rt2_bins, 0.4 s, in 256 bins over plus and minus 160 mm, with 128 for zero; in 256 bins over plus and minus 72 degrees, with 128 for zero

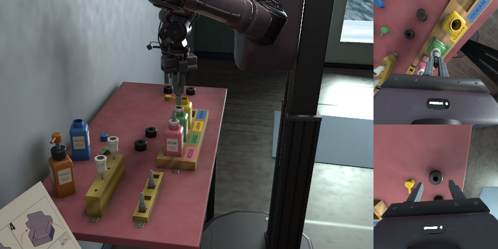R 409 -440 70, 0 0 -100, -10 -99 0, 66. L 324 66 219, 0 0 -100, -91 -41 0, 11. Base. Camera 227 1405 762, 5 -89 -45, -100 -6 1

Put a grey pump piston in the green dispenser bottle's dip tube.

0 128 128 128 128 128 128 102 128 129 116 128 129 128 240 128 128 128
